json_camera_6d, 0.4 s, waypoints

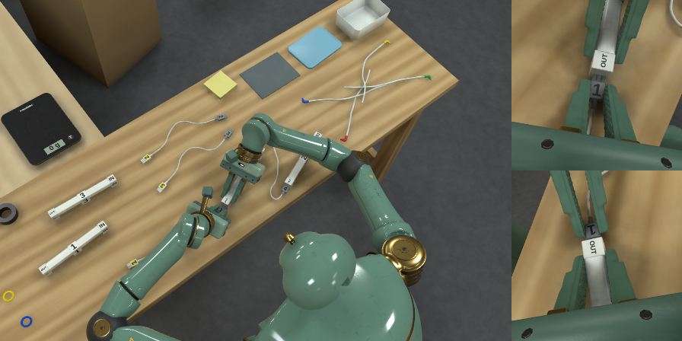R -74 72 1529, -39 87 31, -87 -46 19, 21. L -100 113 1509, 28 -16 95, 87 47 -18, 16. Camera 1414, 6 -46 -88
{"right": {"position": [-0.074, 0.072, 1.529], "rotation": [-0.301, 0.192, -0.934, -0.868, -0.461, 0.185], "gripper": 0.021}, "left": {"position": [-0.100, 0.113, 1.509], "rotation": [0.412, -0.871, -0.267, 0.866, 0.465, -0.182], "gripper": 0.016}}

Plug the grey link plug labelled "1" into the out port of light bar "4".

{"right": {"position": [-0.076, 0.076, 1.527], "rotation": [-0.301, 0.197, -0.933, -0.869, -0.459, 0.184], "gripper": 0.000}, "left": {"position": [-0.095, 0.105, 1.514], "rotation": [0.412, -0.871, -0.269, 0.866, 0.466, -0.182], "gripper": 0.000}}
